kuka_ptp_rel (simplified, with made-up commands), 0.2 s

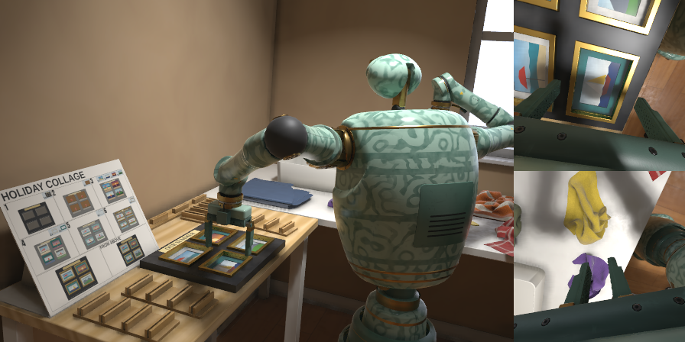R joints 102 84 -54 129 -137 162 -94, 321 -371 306, -1 1 -100, -96 29 1, 26. L joints 80 139 -102 140 -119 73 -66, 137 491 74, 0 0 -100, -73 -68 0, 110. Torso joints 253. Base. Camera -1041 946 605, 89 -40 -24, -40 -92 6

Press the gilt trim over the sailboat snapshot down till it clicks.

R: PTP_REL {A1 -0.10, A2 0.13, A3 0.02, A4 -0.05, A5 0.09, A6 -0.17, A7 -0.04}
L: PTP_REL {A1 0.76, A2 -1.62, A3 -5.00, A4 -1.56, A5 -2.76, A6 -3.44, A7 2.03}
